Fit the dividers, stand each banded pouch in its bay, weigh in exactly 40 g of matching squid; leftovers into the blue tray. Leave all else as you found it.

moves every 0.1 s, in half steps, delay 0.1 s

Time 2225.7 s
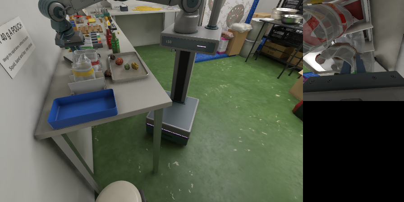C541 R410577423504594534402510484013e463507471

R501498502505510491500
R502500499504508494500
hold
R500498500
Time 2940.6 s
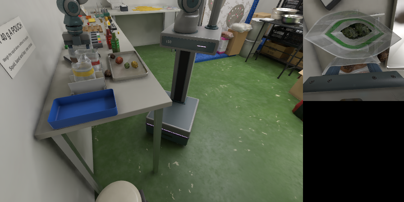C541 R413580419493600498594507534062e471478474

hold
hold
hold
hold
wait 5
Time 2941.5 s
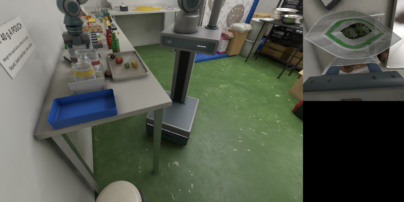C541 R413580419493600498594507534062e471478474

hold
hold
hold
hold
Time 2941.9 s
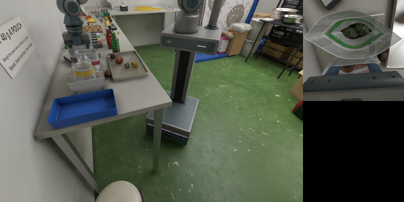C541 R413580419493600498594507534063e471478474

hold
hold
hold
hold
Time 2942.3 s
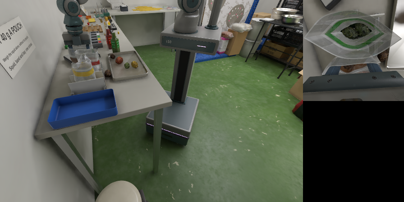C541 R413580419493600498594507534063e471478474

hold
hold
hold
hold
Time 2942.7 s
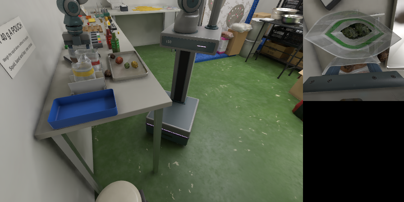C541 R413580419493600498594507534063e471478474

hold
R500496500
R500478500
R500456500
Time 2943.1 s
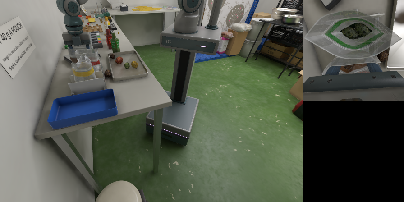C541 R413580419493600498594507534063e471478474

R500434500
R502424501
R500430500
R500446500
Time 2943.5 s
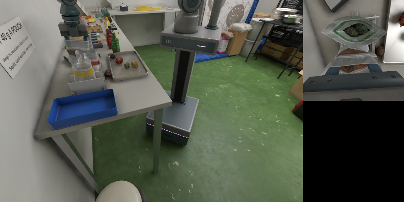C541 R413568419493600498594507534063e474472475

R501470498
hold
hold
hold
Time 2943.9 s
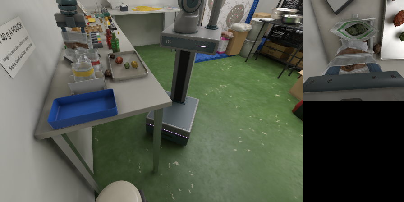C541 R413561419493600498594507534063e476469475

hold
hold
hold
hold
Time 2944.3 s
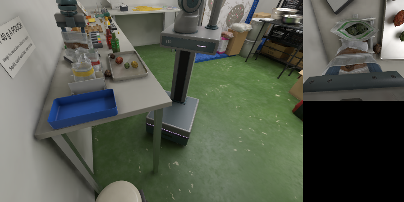C541 R413561419493600498594507534063e476469475

hold
hold
hold
hold
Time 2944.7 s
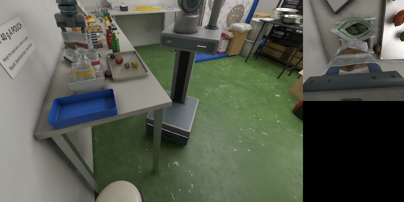C541 R413561419493600498594507534063e476469475

hold
hold
hold
hold
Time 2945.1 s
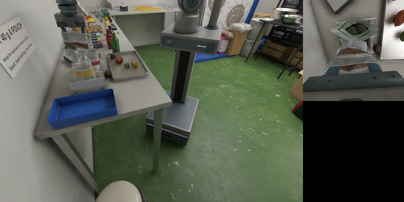C541 R413561419493600498594507534063e476469475

hold
hold
hold
hold
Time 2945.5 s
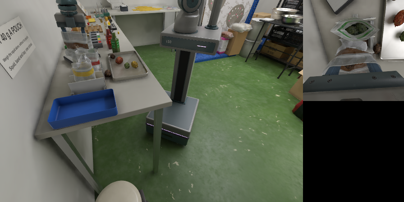C541 R413561419493600498594507534063e476469475

hold
hold
hold
hold
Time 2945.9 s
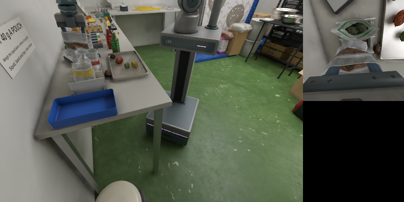C541 R413561419493600498594507534063e476469475

hold
hold
hold
hold
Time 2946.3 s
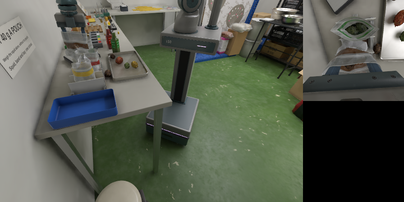C541 R413561419493600498594507534063e476469475

hold
hold
hold
hold
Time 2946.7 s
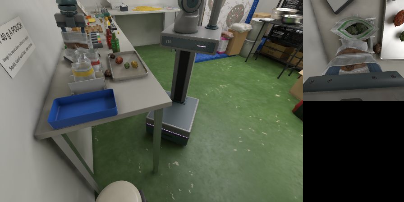C541 R413561419493600498594507534063e476469475

hold
hold
hold
hold
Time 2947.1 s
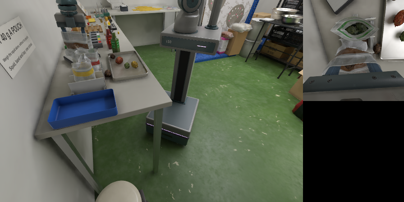C541 R413561419493600498594507534063e476469475

hold
hold
hold
hold
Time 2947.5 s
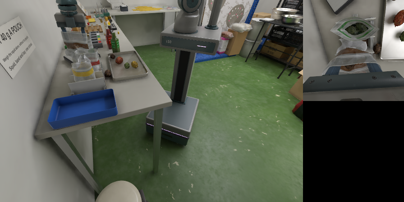C541 R413561419493600498594507534063e476469475

hold
hold
hold
hold
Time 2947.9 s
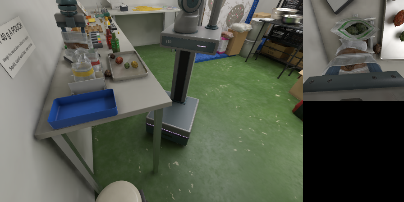C541 R413561419493600498594507534063e476469475

hold
hold
hold
hold
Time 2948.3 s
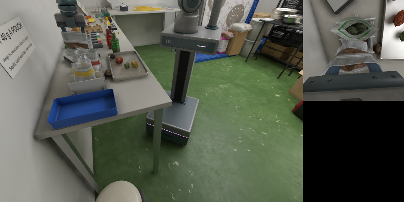C541 R413561419493600498594507534063e476469475

hold
hold
hold
hold
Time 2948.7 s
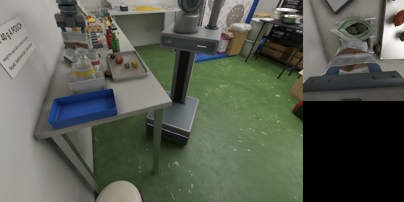C541 R413561419493600498594507534063e476469475

hold
R520516496501500496500
R536534492502500492500
R531556493
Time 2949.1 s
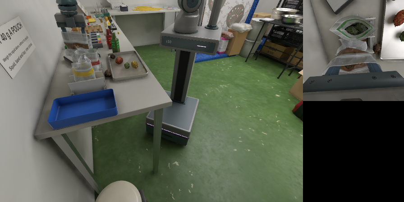C541 R413561419493600498594507534063e476469475

R511566499
R499568510
R495560515
R496550513
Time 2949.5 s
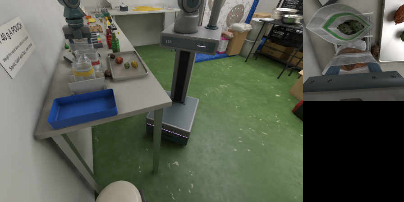C541 R418573418497600499594503534063e474473474

R497540510e486524504
R496526505
hold
R498502506
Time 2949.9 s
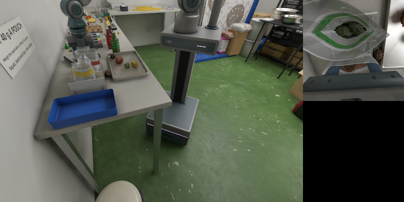C541 R417583420497600499594504534063e471478474

R498500506
hold
hold
hold
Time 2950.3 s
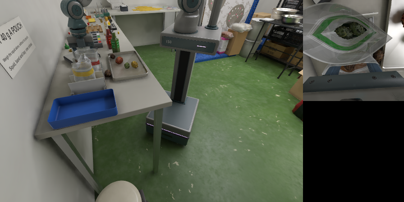C541 R417583420497600498594504534063e471478474

hold
hold
hold
hold
